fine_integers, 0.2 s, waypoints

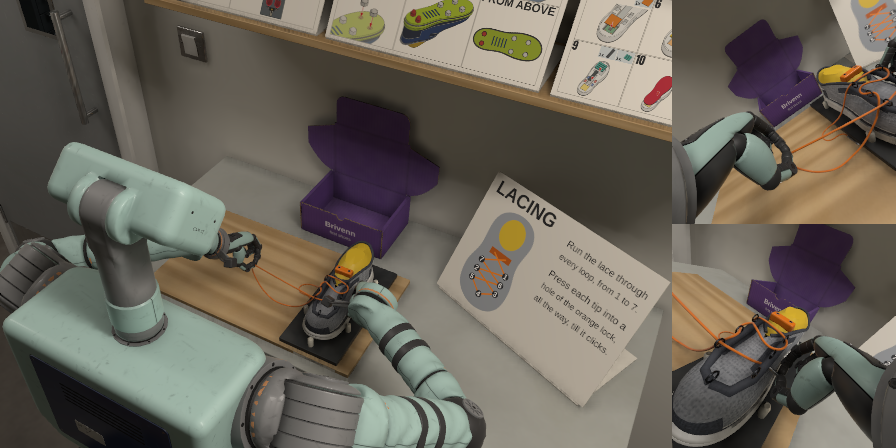R 499 -41 66, 2 38 -92, 98 16 9, 0, tips 15 33 90, 18 45 92, 6 37 53. L 464 180 121, 15 -24 -96, -99 -3 -14, 0, tips 15 -34 91, 16 -43 93, 5 -38 52. Base. Camera -366 -492 1150, 66 37 -65, 49 -87 0
49945,-4100,6619,-18366,-22072,-4526,0,1504,3345,9033,1795,4500,9168,553,3749,5264,46378,17968,12055,21651,-21449,4196,0,1489,-3385,9099,1580,-4295,9266,516,-3829,5227,0,0,0

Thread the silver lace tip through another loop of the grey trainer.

49909,-3744,6870,-18357,-22293,-4426,0,1687,4021,8702,1736,3871,8786,551,3751,5254,46314,18511,12137,21649,-21442,4193,34,1603,-4251,8623,1800,-3431,8686,514,-3796,5259,-1,-8,1
